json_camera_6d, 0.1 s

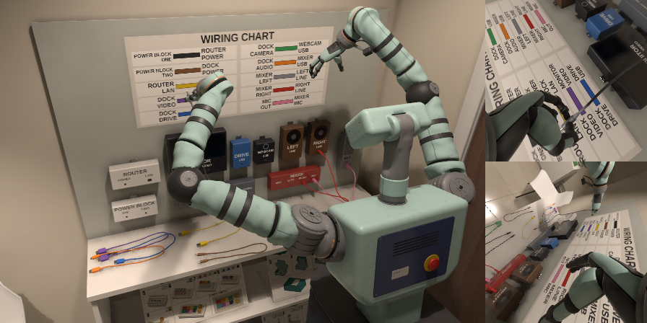R 289 -306 1217, 12 50 86, -98 19 2, 81, tips 13 -10 103, 18 89 104, 3 90 105. L -175 -203 1135, -85 14 51, -42 43 -80, 0, tips 16 -30 90, 19 -46 91, 6 -38 53. Base. Camera 921, 1 -88 -48
{"right": {"position": [0.289, -0.306, 1.217], "rotation": [0.154, 0.847, -0.508, -0.981, 0.192, 0.023], "gripper": 0.081, "thumb": [0.013, -0.010, 0.103], "index": [0.018, 0.089, 0.104], "middle": [0.003, 0.090, 0.105]}, "left": {"position": [-0.175, -0.203, 1.135], "rotation": [0.332, 0.891, 0.309, -0.416, 0.432, -0.800], "gripper": 0.000, "thumb": [0.016, -0.030, 0.090], "index": [0.019, -0.046, 0.091], "middle": [0.006, -0.038, 0.053]}, "base": [0.000, 0.000, 0.000]}

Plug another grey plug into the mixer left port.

{"right": {"position": [0.289, -0.306, 1.217], "rotation": [0.154, 0.847, -0.508, -0.981, 0.191, 0.022], "gripper": 0.081, "thumb": [0.013, -0.010, 0.103], "index": [0.018, 0.089, 0.104], "middle": [0.003, 0.090, 0.105]}, "left": {"position": [-0.164, -0.181, 1.152], "rotation": [0.333, 0.892, 0.306, -0.423, 0.431, -0.797], "gripper": 0.000, "thumb": [0.018, -0.038, 0.087], "index": [0.018, -0.037, 0.085], "middle": [0.006, -0.038, 0.053]}, "base": [0.000, 0.000, 0.000]}
